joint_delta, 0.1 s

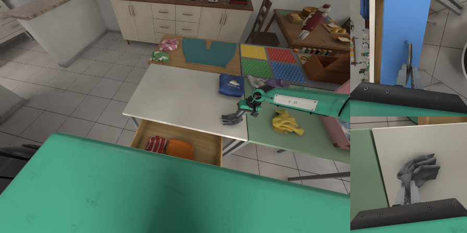R joints 88 46 -121 88 -86 55 36, 609 -311 864, 0 8 -100, -7 99 8, 9. L joints 9 29 -109 105 -63 -89 18, 198 64 719, 87 -14 -46, -46 5 -89, 12. Torso joints 728. Base. Head 12 58. Camera 121 14 1504, 52 11 -85, 21 -98 0

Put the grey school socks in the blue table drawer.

R524500501528491522530495 L501499499501503503495488 B500500500
